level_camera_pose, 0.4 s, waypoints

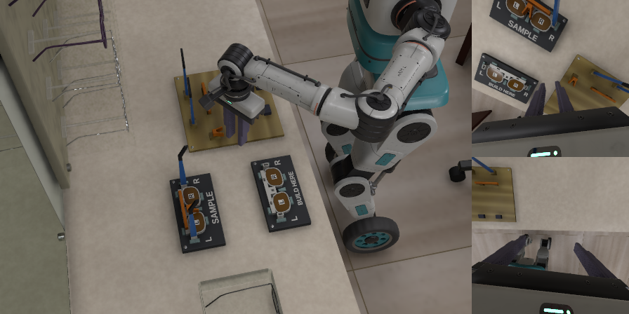R 49 1055 1400, 0 100 0, -9 0 100, 128. L -6 1222 899, 0 100 0, -76 0 65, 26. Base. Camera 1302, 0 83 56, 100 1 0
R512764600500600500491500600128 L499805475500600500424500565026 B500500500

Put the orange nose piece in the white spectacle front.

L484809486500600501472499596026
